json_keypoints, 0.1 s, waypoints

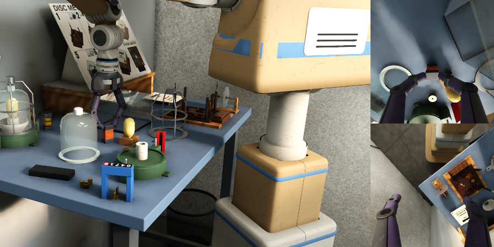R 384 -141 235, 0 0 -100, 0 100 0, 126, tips 0 -74 146, 0 74 147. L 263 407 56, 0 0 -100, 23 -97 0, 23, tips 0 20 145, 0 -19 146. Base. Camera -762 732 413, 83 -46 -31, -47 -88 5
{"right": {"points": [384.2, -140.3, 355.3, 383.9, -213.6, 235.5, 383.9, -67.5, 235.2], "thumb": [0.0, -74.4, 146.1], "index": [0.0, 73.6, 146.7]}, "left": {"points": [263.4, 406.7, 175.8, 268.0, 385.9, 55.8, 258.1, 427.3, 55.8], "thumb": [0.0, 19.9, 145.3], "index": [0.0, -19.3, 145.8]}, "base": [0.0, 0.0, 0.000]}

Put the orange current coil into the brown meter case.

{"right": {"points": [383.8, -140.1, 355.5, 383.6, -213.2, 235.6, 383.6, -67.1, 235.5]}, "left": {"points": [266.5, 395.8, 247.5, 269.5, 382.1, 127.5, 263.0, 409.2, 127.5], "thumb": [0.0, 9.3, 141.2], "index": [0.0, -2.5, 139.4]}}
